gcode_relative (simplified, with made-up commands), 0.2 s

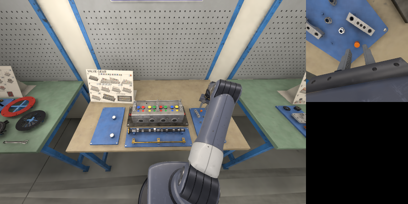R 609 -273 55, -1 1 -100, 49 87 1, 32. Base. Head 0 48. Camera 21 152 778, 67 0 -74, 0 -100 0

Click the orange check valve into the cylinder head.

G91 G1 X0.0 Y0.9 Z-21.1
